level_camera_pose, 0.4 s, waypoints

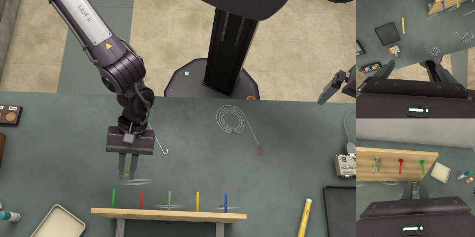R -131 814 150, -17 69 -70, -98 -20 3, 15. L 328 560 221, 0 100 0, -90 0 43, 110. Camera 1028, 0 94 34, 100 0 0
R467703288483569430402480503015 L582640305500600500410500543110

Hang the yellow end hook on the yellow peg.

R506704286483569430402480503000 L583640305500600500410500543110
